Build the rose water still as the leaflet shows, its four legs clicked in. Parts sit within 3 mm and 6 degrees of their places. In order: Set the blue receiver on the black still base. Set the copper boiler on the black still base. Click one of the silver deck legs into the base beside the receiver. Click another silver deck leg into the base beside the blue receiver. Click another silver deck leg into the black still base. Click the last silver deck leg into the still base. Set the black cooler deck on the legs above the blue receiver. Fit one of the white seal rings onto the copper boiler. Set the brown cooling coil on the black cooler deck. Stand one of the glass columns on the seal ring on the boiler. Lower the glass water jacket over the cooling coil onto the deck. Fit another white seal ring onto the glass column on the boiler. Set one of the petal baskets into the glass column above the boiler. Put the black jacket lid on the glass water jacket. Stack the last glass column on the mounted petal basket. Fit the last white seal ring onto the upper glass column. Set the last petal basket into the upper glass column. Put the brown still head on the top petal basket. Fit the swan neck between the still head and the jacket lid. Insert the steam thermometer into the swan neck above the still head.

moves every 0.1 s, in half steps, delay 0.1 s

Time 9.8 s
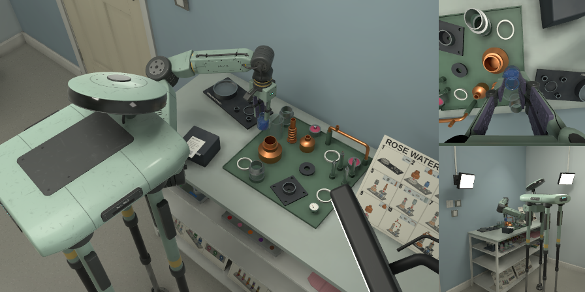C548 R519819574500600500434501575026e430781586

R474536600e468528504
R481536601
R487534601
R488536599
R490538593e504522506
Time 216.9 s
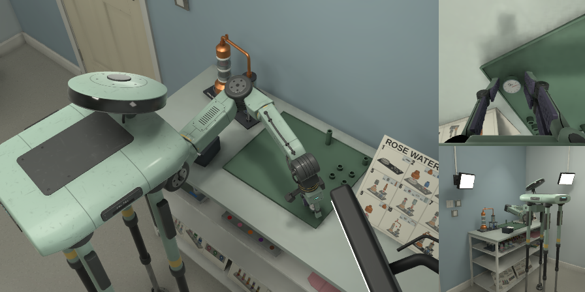C548 R558852488519598507464500593047e501785561

hold
hold
hold
hold
hold
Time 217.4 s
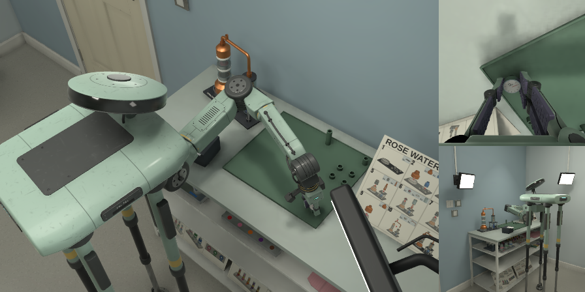C548 R558852488519598507464500593030e501785561

R500498500500498500490
R500484500
R500462502500500500500
R498438506
R493418510e478462505
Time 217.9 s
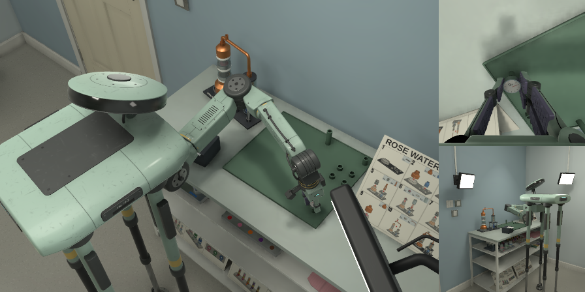C548 R558847488519598508463500593029e501783561

R480408527500502500500e461456517
R469412546e446464530
R460422565500502502500e432472540
R455436573500502502500
R449444581500504502500
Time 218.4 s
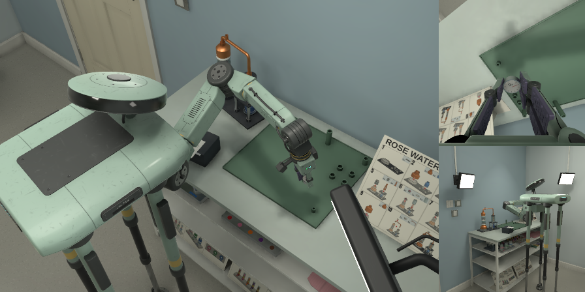C548 R549822502519598507465500594029e484773570

R445452586
R446458588500502502500e411506544
R445464586502504502500e410506538
R444464592
R446466594500502502500
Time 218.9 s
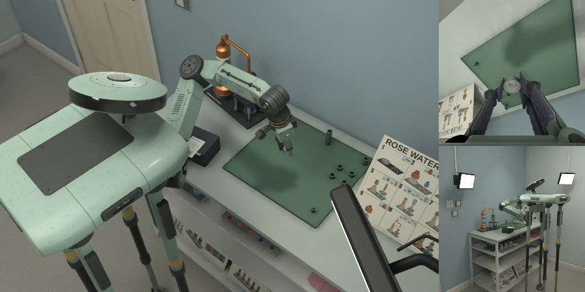C548 R536811523519598506468500595029e465774580

R448466594500504502500e413518524
R448466594e400494510
R450464593502504500500e404494504
R454464593e412492498
R456466595500504502500e419488491
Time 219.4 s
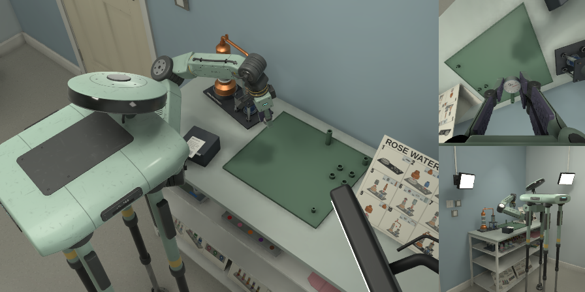C548 R522801548520598506471500596029e440777585

R456464597e431496492
R458464597502504500500e439494488
R460466599502504500500e443484484
R462464599e457490487
R464464599502502500500e471492490
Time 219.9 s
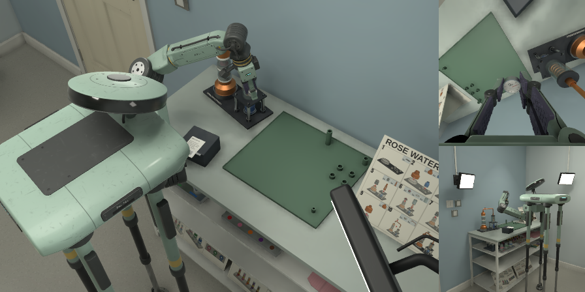C548 R510791577520598505475500597029e419775582

R464466601502504500500e473480484
R467464602e481476485
R468464598502502500500e497484492
R470466600502502502500e510490497
R473466602502502502500e522488501
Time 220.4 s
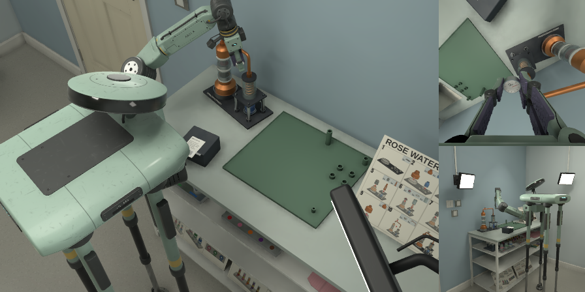C548 R500781604520598504478500598029e416771579

R473464602502502500500e528484500
R475464602502502500500e538482500
R476466600502502500500e550478499
R476470596502502502500e558474496
R480480586e558474492
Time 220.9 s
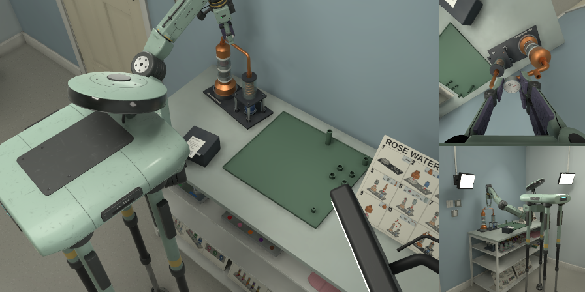C548 R493771631520598503481501598029e428765579

R488500559e534488496
R494518532504500500500e506504504
R499518514
hold
R502500500
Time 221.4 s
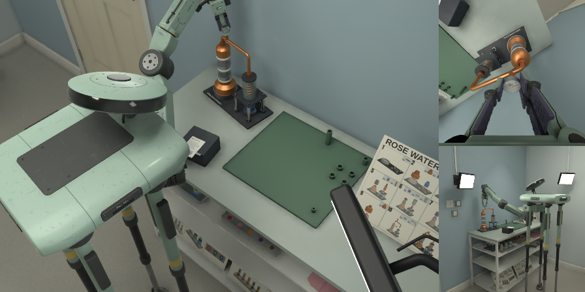C548 R491773640520598504481500598029e432764579

hold
hold
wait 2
R502502498
R502506498
R502510500
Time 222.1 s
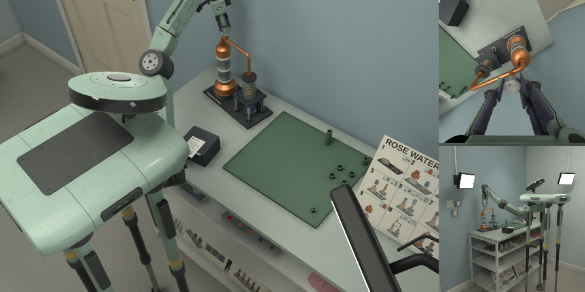C548 R491774639520598504481499598029e431765579

R500510500
R500512500
R500512500
R500510500
R500510500
